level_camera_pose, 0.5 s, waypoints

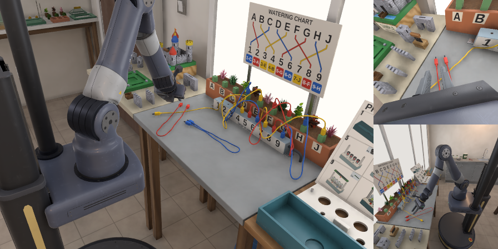R -37 636 1243, 19 70 69, 96 0 -27, 26. Base. Camera 1532, 1 53 85, 100 -1 0
R491659561519570569596500473026 B500500500

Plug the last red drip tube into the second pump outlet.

R494668572
